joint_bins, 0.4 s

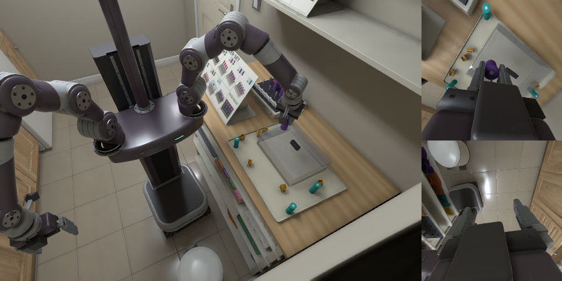R joints 43 14 20 106 0 40 -43, 323 -432 142, 0 0 -100, 0 -100 0, 94. L joints 41 10 29 91 -22 45 83, 333 502 182, -9 28 -96, 95 32 1, 31. Torso joints 722. Base. Camera 705 -101 840, -53 31 -79, 51 86 0

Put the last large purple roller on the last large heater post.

128 128 128 128 128 128 128 255 178 137 121 120 139 117 58 0 128 128 128 128
